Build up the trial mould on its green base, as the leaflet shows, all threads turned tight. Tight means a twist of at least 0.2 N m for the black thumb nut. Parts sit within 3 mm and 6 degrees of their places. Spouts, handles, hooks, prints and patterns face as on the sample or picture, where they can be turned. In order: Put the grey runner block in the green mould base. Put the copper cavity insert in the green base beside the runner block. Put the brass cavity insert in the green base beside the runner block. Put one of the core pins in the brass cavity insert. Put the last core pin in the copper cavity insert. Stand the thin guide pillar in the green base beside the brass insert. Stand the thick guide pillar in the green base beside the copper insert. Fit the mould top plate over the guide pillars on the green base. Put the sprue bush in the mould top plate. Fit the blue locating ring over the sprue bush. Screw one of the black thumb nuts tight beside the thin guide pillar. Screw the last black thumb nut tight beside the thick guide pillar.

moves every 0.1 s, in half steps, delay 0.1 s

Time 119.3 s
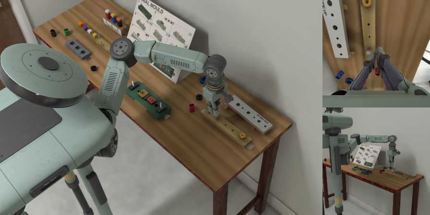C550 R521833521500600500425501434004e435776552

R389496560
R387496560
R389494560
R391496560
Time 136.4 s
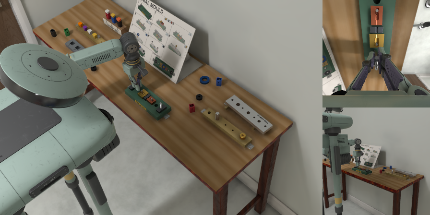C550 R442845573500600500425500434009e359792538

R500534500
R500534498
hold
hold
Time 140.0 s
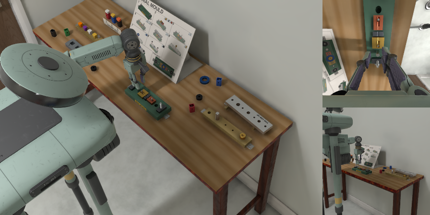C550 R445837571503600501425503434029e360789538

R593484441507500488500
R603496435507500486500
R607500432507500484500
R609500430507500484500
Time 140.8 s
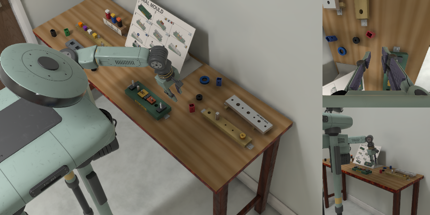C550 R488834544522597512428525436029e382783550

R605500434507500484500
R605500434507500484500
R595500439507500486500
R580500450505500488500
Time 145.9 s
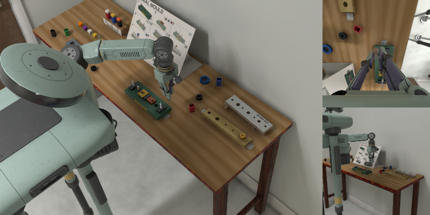C550 R478829544500600501425501434014e388779551

R431524524
R457544516
R476556509
R492548502
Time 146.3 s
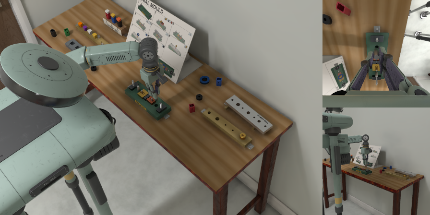C550 R463833549500600500425500434014e373785546

R498534500
R500518500
hold
hold
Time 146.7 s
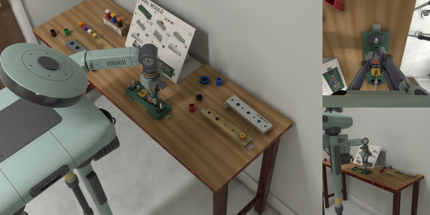C550 R462841550499600501425500434014e372789546

R500498500
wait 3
R500502500
R500504502498500500500
R502506502
R502508500
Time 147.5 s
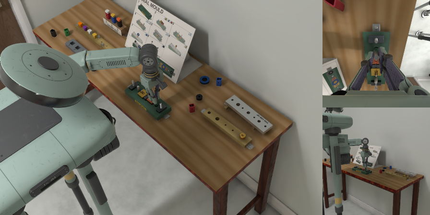C550 R462842550500600500425500434014e372789546

R500510498
R500510498
R500508500
R500512500
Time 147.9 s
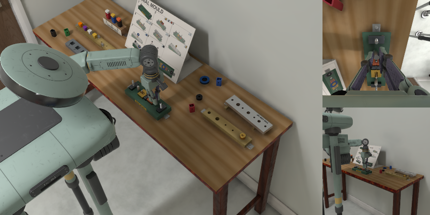C550 R462843550500600500425499434014e372790546

R500516500
R500518500
R500522500
R500524500
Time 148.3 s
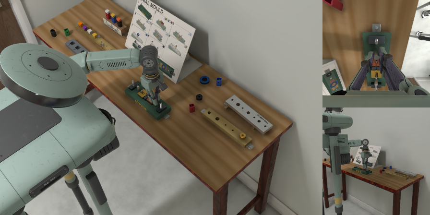C550 R462844550500600500425500434014e372790546

R500526500
R500528500
R500532500
R500534500
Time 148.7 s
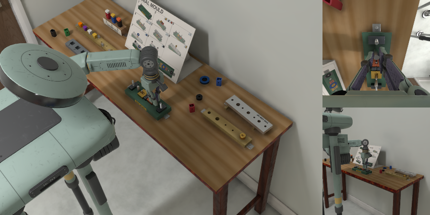C550 R462845550500600500425500434014e372791546

hold
hold
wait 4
R498526500
R498530500
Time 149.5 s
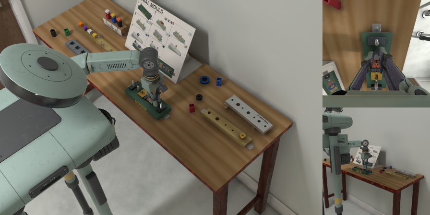C550 R462846550500600500425500434014e372791546

R498534500
R500536500
R500534500
hold
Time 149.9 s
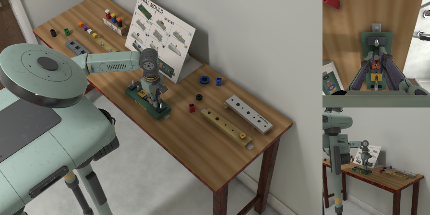C550 R462847550500600500425500434014e372792546

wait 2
R498516500
R500504500
R500500500
hold
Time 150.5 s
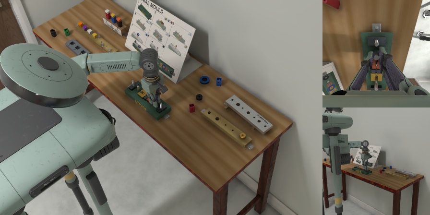C550 R462847550500600500425500434014e372792546

hold
R498500500500500502510
hold
hold
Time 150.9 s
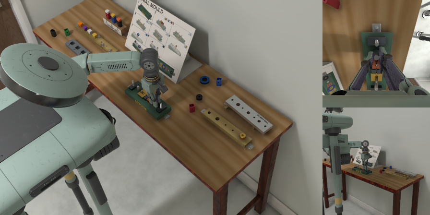C550 R462847550500600500425500434014e372792546

R500502500
hold
hold
hold
R500484500500500500540
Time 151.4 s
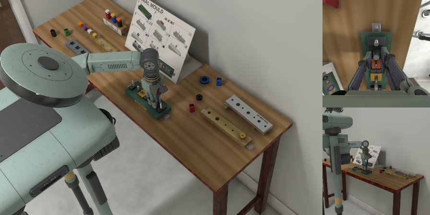C550 R462848550499600500425499434024e372791546

R502468500500500498540
R508454500500500498540
R518448497502500498539
R543454488504500494500
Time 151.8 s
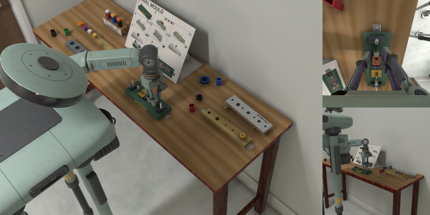C550 R462843550500600500425500434032e372789546

R569466480505502490500
R593482477505502486500
R609492472507502484500
R615500470507502484500
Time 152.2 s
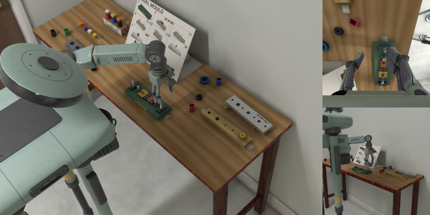C550 R476834546506600503424507435067e382785550

R619500470507504484500
R617500470507504484500
R617500470509502484500
R619500470509502482500
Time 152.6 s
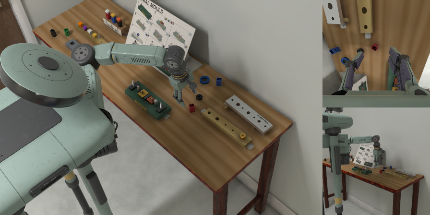C550 R500834540517598508424518437067e401783555

R617500470507502482500
R617500470507502482500
R615500470507502482500
R613502470507504482500
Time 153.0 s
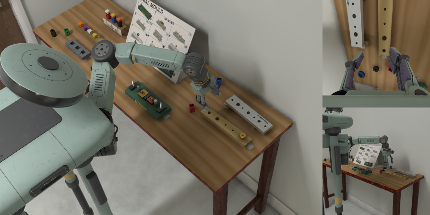C550 R524833533529595513426530440067e422782556

R611504472507504484500
R593512477507502486500
R569520482505502488500
R542524490503502490500
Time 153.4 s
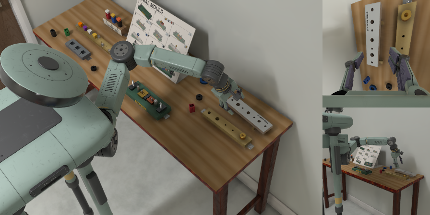C550 R544834528538591516428540442067e439782553

R518526497
R504518500
hold
hold
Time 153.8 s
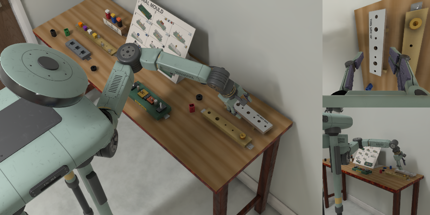C550 R552839526543589518430545444067e443785552

hold
hold
R506504504496500508500
R514510505493500516500
R525516511487500529500
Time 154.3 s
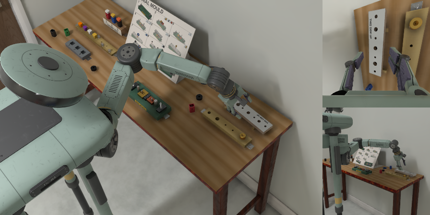C550 R552839526541590517429543444067e444785552

R529522513484500539500
R527528511482500545500
R522534509484500545500
R514534505488500531500
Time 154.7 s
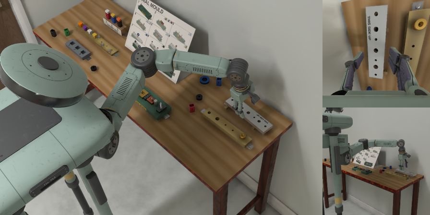C550 R558844529516598506421517440067e460787545

R508534502493498518500
R502530502
R500524502
R498514502
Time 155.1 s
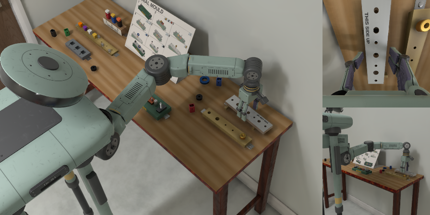C550 R560851529500600500420500439067e470792540

hold
R500500500500500500500
hold
R500500500500500500460
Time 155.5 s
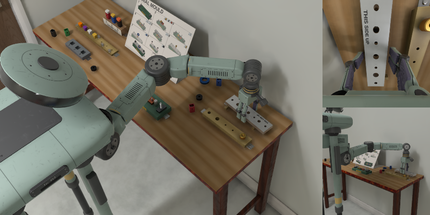C550 R560852529500600500420501439067e470792540

R500500500500500500460
R500500500500500500460
R500500500500500500460
R500500500500500500460
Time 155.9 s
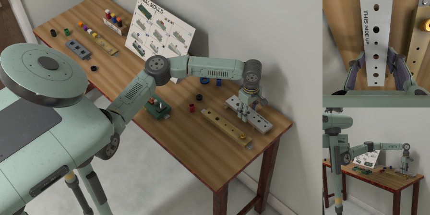C550 R560852529500600500420500439054e470792540

R500500500500500500490
R500500500500500500490
R500500500500500500490
hold
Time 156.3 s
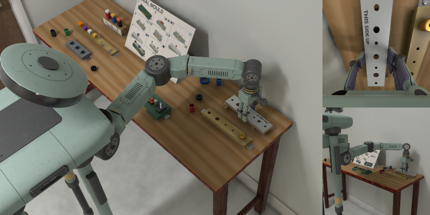C550 R560852529500600500420500439054e470792540

hold
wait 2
R500484500500496500500
R500466500500488500500
R494442502500470500500
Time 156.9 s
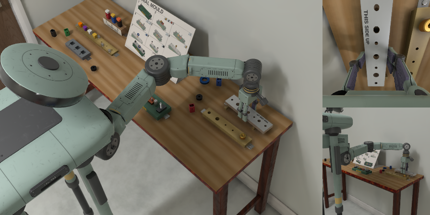C550 R560851529500600500422500438054e470792540

R482430503500456500500
R462430508500444500500
R443444513500440500500
R423464518500434500500
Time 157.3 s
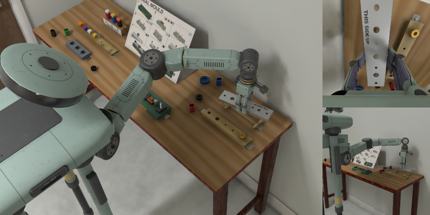C550 R556839530500600500442501418054e466785541

R409480519500430500500e414480541
R405492519498430500500
R403498521498428502500
R403498521498428502500
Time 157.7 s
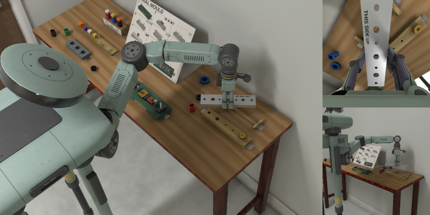C550 R538835534501600501488501401054e449780549

R403498519500428502500
R403496519500430500500
R401498521500428500500
R403498521498428500500e404500507
